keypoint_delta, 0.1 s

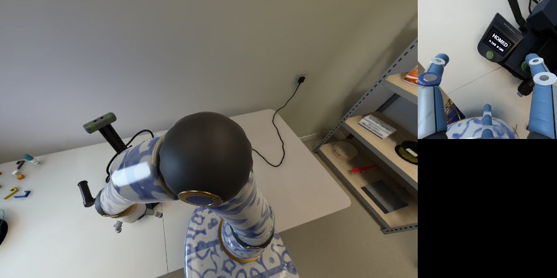R -265 621 155, -16 98 15, 64 -1 77, 142, tips 0 -82 146, 71 41 147, -71 41 147. Base. Camera 1529, 0 78 63, 100 0 0

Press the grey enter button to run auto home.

done
